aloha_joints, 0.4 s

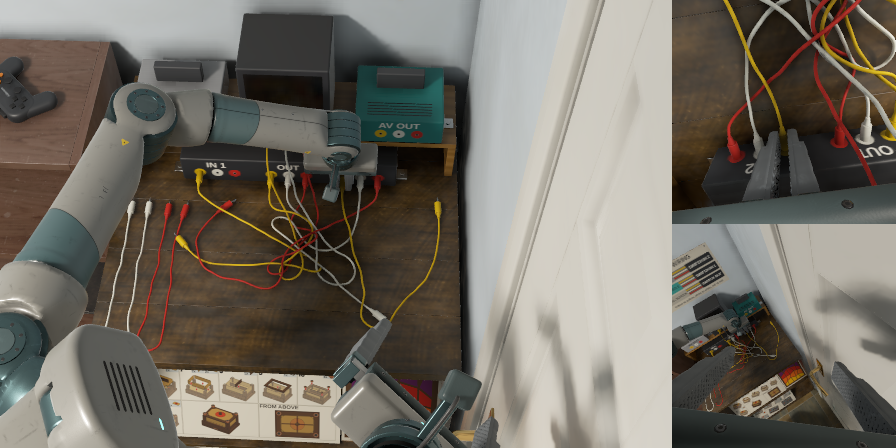R joints 35 137 30 125 -30 64 -126, 303 -224 677, 66 30 -69, 5 -93 -36, 128. L joints 86 31 -111 71 -105 65 86, 776 312 36, 25 20 -95, -62 78 0, 11. Torso joints 790. Base. Camera -41 -419 1527, 41 38 -83, 66 -75 -1
[1.510, 0.546, -1.943, 1.245, -1.837, 1.127, 1.508, 0.09, 0.602, 2.385, 0.532, 2.185, -0.530, 1.110, -2.204, 1.00, 0.790, 0.000, 0.000, 0.000]

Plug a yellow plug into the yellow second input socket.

[1.504, 0.540, -1.942, 1.218, -1.847, 1.117, 1.496, 0.00, 0.595, 2.388, 0.532, 2.184, -0.531, 1.105, -2.205, 1.00, 0.790, 0.000, 0.000, 0.000]
